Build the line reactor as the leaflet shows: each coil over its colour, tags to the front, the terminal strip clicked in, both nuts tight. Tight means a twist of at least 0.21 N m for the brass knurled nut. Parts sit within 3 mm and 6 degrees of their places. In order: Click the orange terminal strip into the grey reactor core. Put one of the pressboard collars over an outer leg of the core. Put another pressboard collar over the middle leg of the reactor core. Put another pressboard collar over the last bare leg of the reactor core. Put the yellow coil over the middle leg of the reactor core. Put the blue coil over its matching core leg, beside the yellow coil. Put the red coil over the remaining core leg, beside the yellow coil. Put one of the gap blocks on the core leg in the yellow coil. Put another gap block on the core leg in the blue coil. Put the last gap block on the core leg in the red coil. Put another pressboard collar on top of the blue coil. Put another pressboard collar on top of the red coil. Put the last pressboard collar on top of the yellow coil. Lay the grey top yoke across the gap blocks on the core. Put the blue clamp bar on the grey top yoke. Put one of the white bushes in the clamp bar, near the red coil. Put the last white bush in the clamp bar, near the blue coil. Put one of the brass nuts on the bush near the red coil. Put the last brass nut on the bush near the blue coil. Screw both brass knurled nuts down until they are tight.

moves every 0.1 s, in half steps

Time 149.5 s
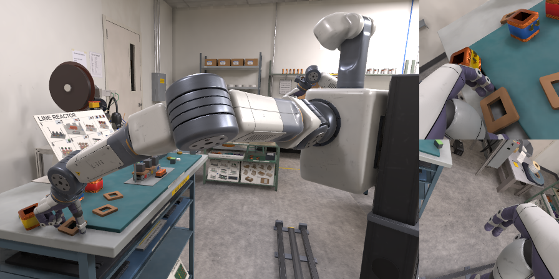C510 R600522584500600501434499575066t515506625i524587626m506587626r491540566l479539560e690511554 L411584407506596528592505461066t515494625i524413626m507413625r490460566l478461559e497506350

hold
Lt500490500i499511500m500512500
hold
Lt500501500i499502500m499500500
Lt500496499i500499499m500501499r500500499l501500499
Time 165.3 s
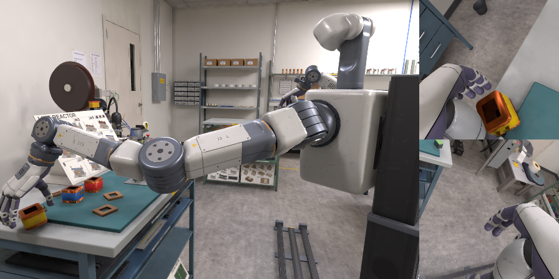C510 R599522583500600501434499575066t515506625i524587626m506587626r491540566l479539560e689511554 L383577413505597526568478570073t515497625i521409626m504408626r488406622l472405607e476537389

Lt500503500i500499500m500499500
Lt500506499m500498500
Li500498500
Lt500490500i500510500m500512500r500511500l500510502
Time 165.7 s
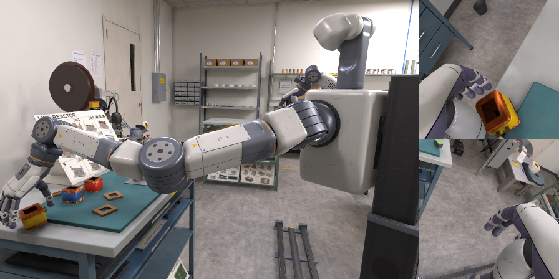C510 R599522583500600501434499575066t515506625i524587626m506587626r491540566l479539560e689511554 L383577413505597526568478570076t515499624i521408626m504407625r488406622l472405607e476537389

Lt500488500
Lt500489500i500510500m500512500r500511500l500513501
Lt500496500i500511500m500511500r500512500l500511500
Lt500504500i500505500m500505500r500505500l500505500
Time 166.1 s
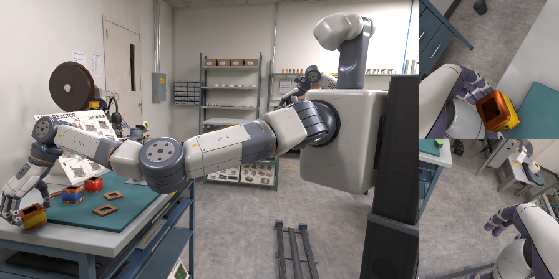C510 R599522584500600501434499575066t515506625i524587626m506587626r491540566l479539560e689511554 L383577413505597526568478570053t515489625i521421626m504421626r488421622l472422609e476537389

L500502500t500500499i500500499m500501500r500505500l500503500
Lt500488499i500502499m500501499
Lt501479498i500507499m500503499
Lt501476496i500512498m500506498
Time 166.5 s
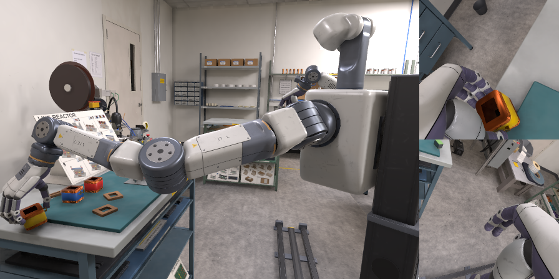C510 R599522584500600501434499575066t515506625i524587626m506587626r491540566l479539560e689511554 L383577413505597526568478570051t515487624i521422625m504421626r488426622l472424609e476538389

Lt501479497i500513498m500507498
Lt501477496i500515498m500510498r500504500l501504500
Lt501479496i500515498m500510498r500505500
Ll500504500
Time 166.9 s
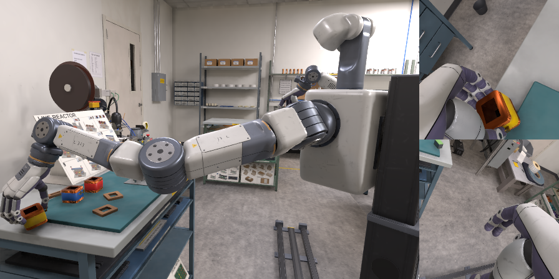C510 R599522583500600501434499575066t515506625i524587626m506587626r491540566l479539560e689511554 L383577413505597526568478570045t515484624i521424625m504423625r488429622l473428609e476538389

Li499514498r500504499
hold
L502496501
L503476503497502500500
L503452508497506500500
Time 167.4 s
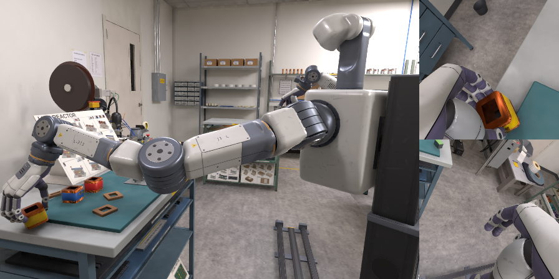C510 R599522583500600501434499575066t515506625i524587626m506587626r491540566l479539560e689511554 L383575413505597525569479569045t515484624i521424626m504424625r487431622l472429609e476537389

L508426531496514502500
L516416557496520502500
L525428586496526502500e490480523
L531446604495526503500
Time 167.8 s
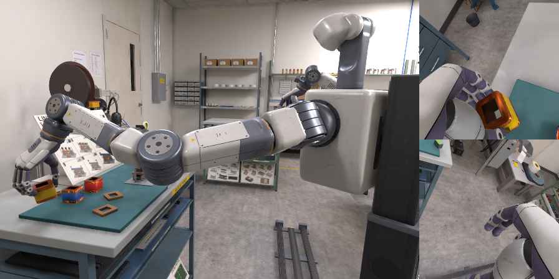C510 R599522583500600501434499575066t515506625i524587626m506587626r491540566l479539560e689511554 L387562425507597521578481560045t515484624i521424626m504424625r487431622l472429609e474534392

L534468615493528502500
L536478617493526502500
L536482620496528502500
L536482620496526502500
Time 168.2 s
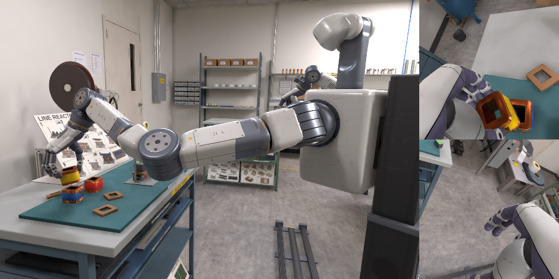C510 R599522584500600501434499575066t515506625i524587626m506587626r491540566l479539560e689511554 L393558447509598515588485546045t515484624i521424626m504424625r487431622l472429609e473534400

L536482620495526503500
L536484617496526505500
L536484617496528505500
L537484618496528505500
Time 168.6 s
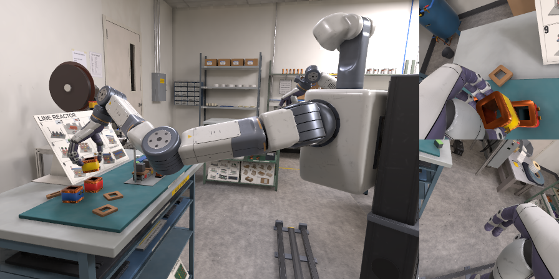C510 R599522583500600501434499575066t515506625i524587626m506587626r491540566l479539560e689511554 L399555469509599511595488530045t515484624i521424626m504424625r487431622l472429609e472535413

L537482621496526505500
L536484620496526505500e508484573
L537482618496526505500e510480573
L540482615496526505500e514480571
